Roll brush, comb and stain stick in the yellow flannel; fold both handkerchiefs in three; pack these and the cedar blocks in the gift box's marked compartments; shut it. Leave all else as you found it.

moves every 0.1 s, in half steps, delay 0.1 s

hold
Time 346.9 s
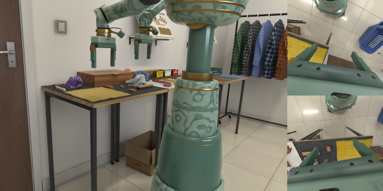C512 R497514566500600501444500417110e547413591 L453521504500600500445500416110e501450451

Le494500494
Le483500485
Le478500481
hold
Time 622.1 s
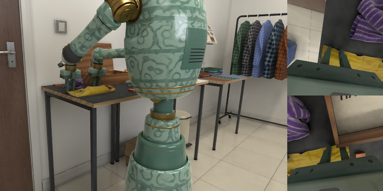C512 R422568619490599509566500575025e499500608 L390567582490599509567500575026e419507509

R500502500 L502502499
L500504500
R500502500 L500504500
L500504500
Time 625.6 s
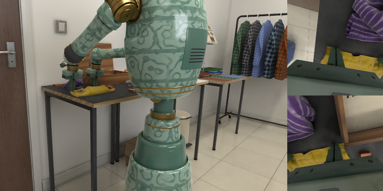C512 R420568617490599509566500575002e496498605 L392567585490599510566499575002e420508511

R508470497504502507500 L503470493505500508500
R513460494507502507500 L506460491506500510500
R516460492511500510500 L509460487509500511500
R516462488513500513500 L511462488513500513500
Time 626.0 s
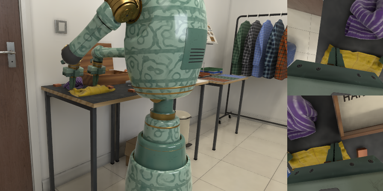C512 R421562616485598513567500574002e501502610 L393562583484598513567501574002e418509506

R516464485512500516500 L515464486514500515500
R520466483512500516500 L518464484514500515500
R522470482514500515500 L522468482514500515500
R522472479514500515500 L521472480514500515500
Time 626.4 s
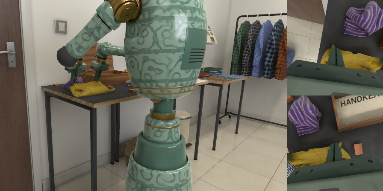C512 R425554613474594523567501574002e510506615 L396553580474594523567500574002e417510496

R524474478514500515500 L522474479514500515500
R527478479514500515500 L524478478515500516500
R526480477515500516500 L526480477513500518500
R525482475515500516500 L528482477515500516500
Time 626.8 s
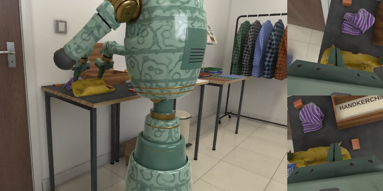C512 R430548609463587533567501574002e517510617 L401548576462586534567500574002e417513486

R527486476518500517500 L527486476516500518500
R527490476517500515500 L526490477516500518500
R518496487509502511500 L516494485509500511500
R505498497
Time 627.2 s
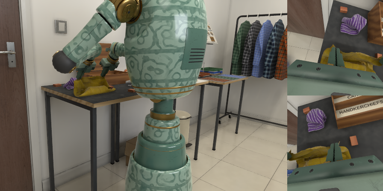C512 R436545603452577543567500575002e524515617 L407544570451576543567500574002e420515477

R500500500500500500500
hold
hold
R511500488507500507500 L514500489508500509500
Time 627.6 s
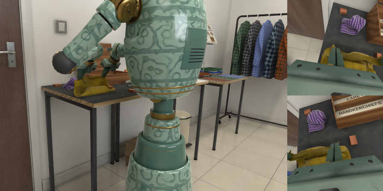C512 R436545603451575544567500574002e524515617 L407544570450575544567501574002e420515476

R524500478515500516500 L525502480515500516500
R531504474517500520500 L528504473516500518500
R529510475516500518500 L528508473516500518500
R526514477515500516500 L526514477516500518500
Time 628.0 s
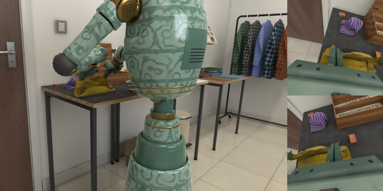C512 R441545599444566550567501574002e529518616 L411545566444566550567501575002e423517469

R524518478515500516500 L524518478516500518500
R522524482518500517500 L522522482516500518500
R519528486518500517500 L518526484515500516500
R513526487512500516500 L514524489514500515500
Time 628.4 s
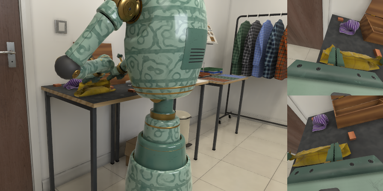C512 R446550594436551557567500575002e534522613 L417549561435551557566501575002e428519462

R511522491509500511500 L511522491512502511500
R507518493507500507500 L507518493508502509500
R504514495506500506500 L504512495504500507500
L503506498
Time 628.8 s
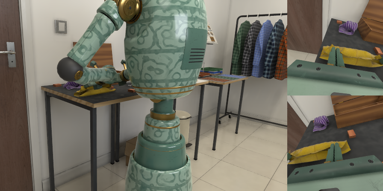C512 R448554592432540561567500575002e536524611 L419554559432539562567500574002e431520459

R500502500501500502500 L502502499501500502500
L500500500
hold
hold
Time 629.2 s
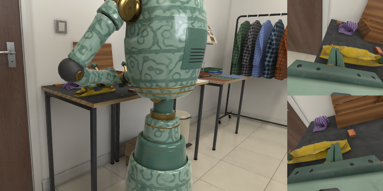C512 R448556592431538562567500575002e536524611 L419555559431537562567501574002e432520459

hold
R504500500 L501500497
R506504498 L503504493
R510506496 L506506491
R511508495 L505508490
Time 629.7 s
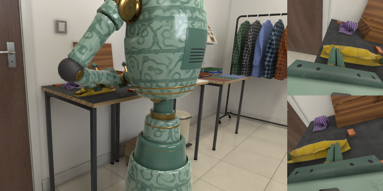C512 R449556592431538562567500575002e536524611 L420556558431537562567501574002e432520459

R513510494 L505510490
R511512495 L506512491
R510512496 L506512491
R507512496 L505514492
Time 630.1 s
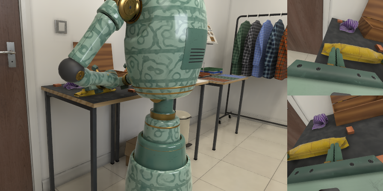C512 R452559591431538561566500575002e538525610 L421558556431537562567501574002e433520457

R505512497e497500499 L504512495
R503510498 L502510496
R503508501 L501508497
R502506499 L501506497
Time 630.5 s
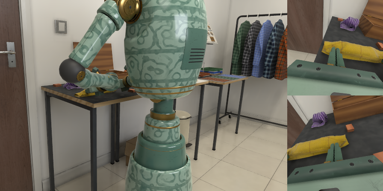C512 R452561590431538561566500575002e538525610 L422561555431537562567501574002e433521457

hold
hold
L500498500
R503500501
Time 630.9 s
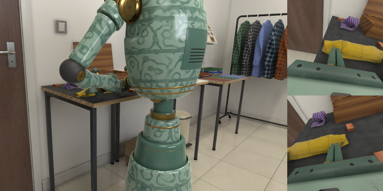C512 R453562590431538561566500575002e538526609 L422561555431537562567500574002e434521457

hold
R498502501499502498500 L498502501499498498500
R497504502498502497500 L499504503498498497500
R497504502497500495500 L499506503496500498500
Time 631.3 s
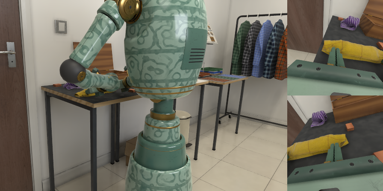C512 R452562590431539562567500574002e538526609 L422561556431538561567500575002e434521457

R497504499 L499504503496500498500
R497504499499500498500 L499502503498500497500
R500502500
hold
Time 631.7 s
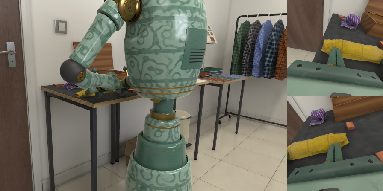C512 R452563590432541561567500574002e537525609 L421562556432541561567500575002e434521458

hold
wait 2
R500500500500500500522 L500500500500500500522
hold
hold
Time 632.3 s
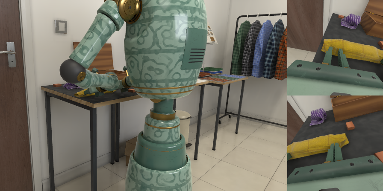C512 R452563590432541561567500574016e537525609 L421562556432541561567500575024e433521458

hold
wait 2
R508496495495500496500 L506498491496500498500
R516492492489500490500 L512494485493500493500
R518488495486500485500 L510488486489500486500
